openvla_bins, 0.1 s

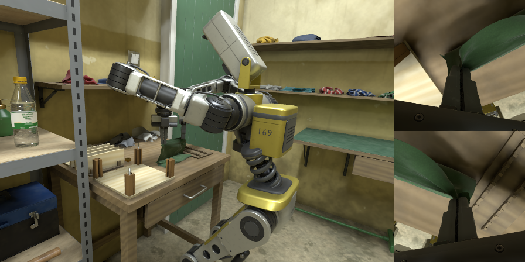R -68 27 1115, -5 98 21, -8 -22 97, 1. L -150 48 1005, -6 97 22, 97 0 25, 2. Base. Camera 1182, 6 -97 -22

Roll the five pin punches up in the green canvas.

129 129 127 128 128 128 0 129 129 128 128 128 128 0 128 128 128
